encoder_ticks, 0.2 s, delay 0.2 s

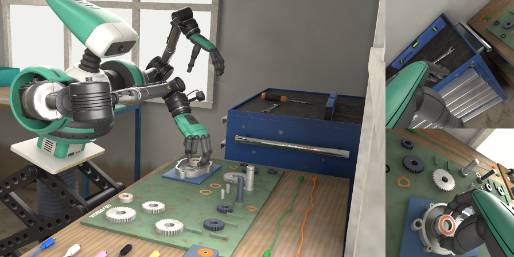R joints 117 29 -92 115 64 -101 108, 514 -43 44, -1 1 -100, 91 -42 -1, 35, tips 15 21 124, 24 71 125, 6 71 125, -10 43 56, -22 42 50. L joints 56 93 16 125 103 -102 37, 380 329 266, 0 0 -100, -100 0 0, 96, tips 15 12 123, 21 -106 124, 4 -106 125, -13 -107 122, -28 -104 102. Torso joints 119. Base. Camera 962 -1169 422, -37 90 -23, 92 39 5
3379,2382,1000,3360,2776,900,3272,35,15,21,124,24,71,125,6,71,125,-10,43,56,-22,42,50,2680,3106,2233,3469,3216,883,2466,96,15,12,123,21,-106,124,4,-106,125,-13,-107,122,-28,-104,102,119,0,0,2048

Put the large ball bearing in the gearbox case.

3373,2382,996,3362,2768,903,3276,20,16,30,123,24,66,125,6,65,124,-10,43,55,-21,41,51,2679,3108,2233,3469,3217,885,2465,96,15,12,123,21,-106,124,4,-106,125,-13,-107,122,-28,-104,102,119,0,0,2048
